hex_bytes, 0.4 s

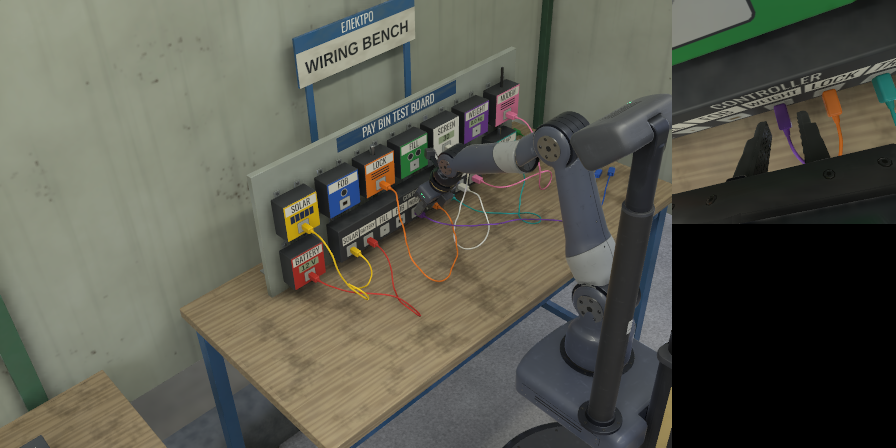R 139 1159 1654, -32 86 40, 77 -1 64, 31. Base. Camera 1242, -5 58 81, 100 8 0

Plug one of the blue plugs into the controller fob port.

83594339A7BC7F3873B89800800800
